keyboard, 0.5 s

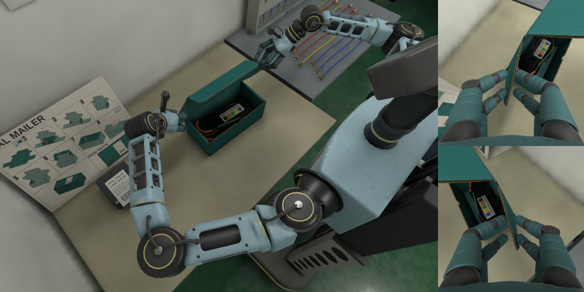R 153 714 746, -66 74 -12, -15 2 99, 11, tips 19 -14 131, 19 13 131, -19 16 131, -19 -13 131. L -147 714 491, 23 74 63, 95 -3 -31, 9, tips 19 13 130, 19 -12 130, -19 -13 131, -19 12 130. Base. Camera 1722, -1 88 48, 100 1 0

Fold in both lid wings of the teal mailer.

R> a9 f2 s40 k24 e27 l4 middle 0 -1 0 L> d41 f2 w3 k8 q27 l22 z4 thumb 0 2 1 index 0 -1 1 middle 0 -3 1 ring 0 2 1
